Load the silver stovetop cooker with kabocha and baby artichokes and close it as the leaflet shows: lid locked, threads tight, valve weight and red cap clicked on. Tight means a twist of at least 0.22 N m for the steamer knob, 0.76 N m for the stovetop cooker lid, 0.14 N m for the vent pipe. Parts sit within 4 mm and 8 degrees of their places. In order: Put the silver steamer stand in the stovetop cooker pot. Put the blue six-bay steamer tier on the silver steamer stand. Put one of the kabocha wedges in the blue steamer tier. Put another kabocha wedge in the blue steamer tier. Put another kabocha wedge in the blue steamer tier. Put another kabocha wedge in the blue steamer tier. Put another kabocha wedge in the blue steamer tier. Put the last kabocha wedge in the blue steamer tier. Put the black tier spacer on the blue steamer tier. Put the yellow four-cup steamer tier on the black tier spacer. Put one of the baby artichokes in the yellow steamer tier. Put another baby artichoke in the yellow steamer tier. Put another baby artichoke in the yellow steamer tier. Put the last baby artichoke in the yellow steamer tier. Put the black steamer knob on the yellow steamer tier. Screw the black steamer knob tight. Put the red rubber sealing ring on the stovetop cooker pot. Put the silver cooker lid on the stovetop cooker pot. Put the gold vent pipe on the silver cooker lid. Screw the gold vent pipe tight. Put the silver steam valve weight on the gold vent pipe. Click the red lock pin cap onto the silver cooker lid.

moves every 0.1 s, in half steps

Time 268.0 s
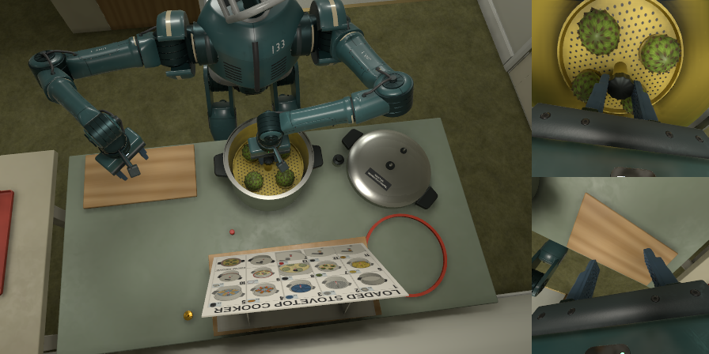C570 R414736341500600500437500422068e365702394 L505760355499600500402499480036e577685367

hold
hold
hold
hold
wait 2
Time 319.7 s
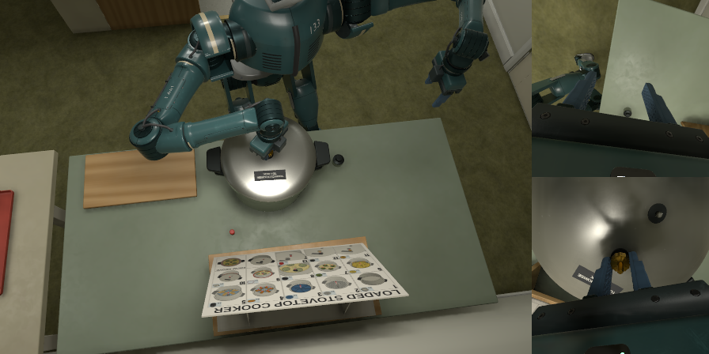C570 R505744355500600500560500580026e433707348 L627736400500600499513499401069e645701470

hold
hold
hold
R500500500500548500500
R500500500500596500500
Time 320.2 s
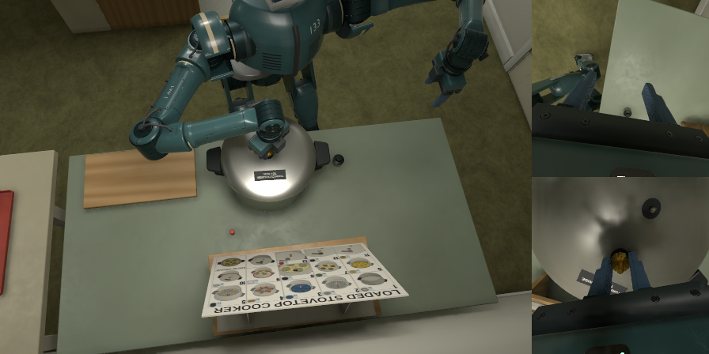C570 R505744355500600500577500564025e433707348 L627736400500600499513499401069e645701470

R500500500500618500500
R500500500500618500500
R500500500500620500500e500488502
R500500500500620500500
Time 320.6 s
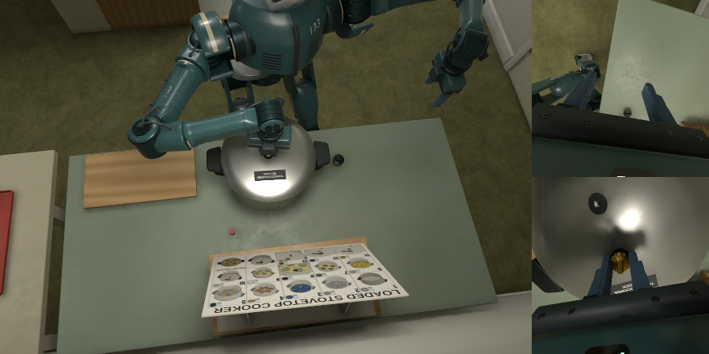C570 R505744355500600500599500483025e432705348 L627736400500600499513499401069e645701470

R500500500500620500500
R500500500500620500500e497484504
R500500500500620500500
R502500500500618500500
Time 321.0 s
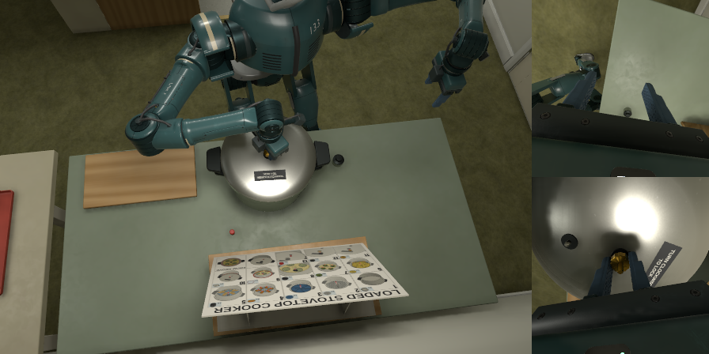C570 R505744355500600501550500414025e431702349 L627736400500600499513499401069e645701470

R502500500500620500500
R502500500500620500500e502486502
R500500500500620500500
R500500500500620500500
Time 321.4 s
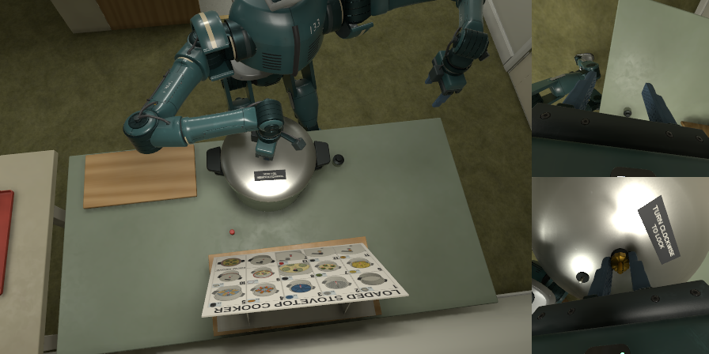C570 R505744355500600501466501406025e431700349 L627736400500600499513499401069e645701470

R500500500500618502500e500486502
R502500500500618500500
R502500500500620500500
R500500498500620500500e501484504
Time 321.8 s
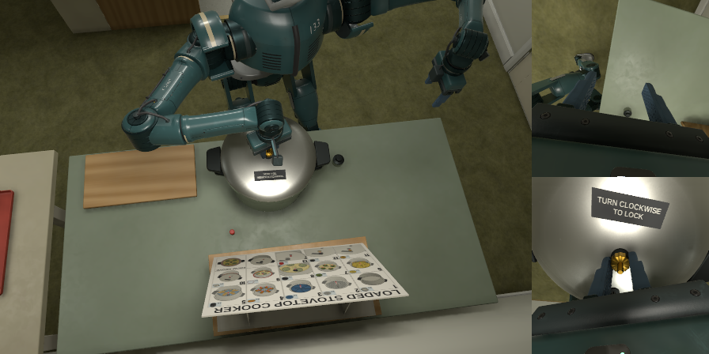C570 R505744355500600501406501466025e431698350 L627736400500600499513499401069e645701470

R500500498500620500500
R500500498500620502500
R500500498500620502500
R500500498498620502500e499482504
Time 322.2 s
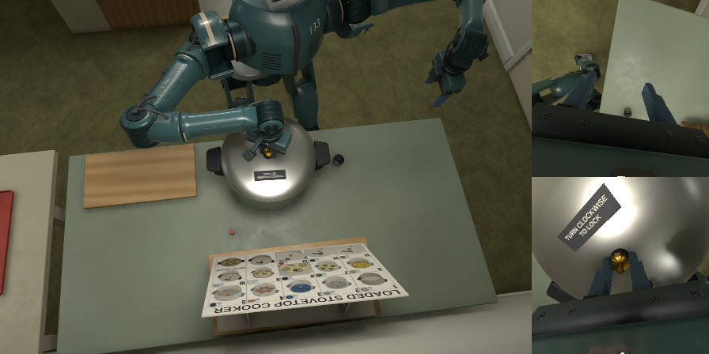C570 R505744355501600501413500550025e430695351 L627736400500600499513499401069e645701471

R500500500500620502500
R500500500500610502500
R500500500500570500500
R500500500500528500500
